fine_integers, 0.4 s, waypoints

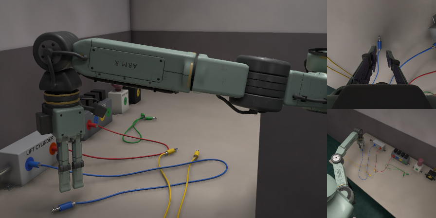R 755 389 64, 0 2 -100, 76 -65 -1, 26. Base. Camera 408 936 380, 26 -93 -28, -96 -27 0
75474,38942,6396,-28339,-13089,-173,2564,0,0,0

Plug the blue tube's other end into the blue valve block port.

74868,39293,1973,-28308,-13533,6,2563,16,-1,-4
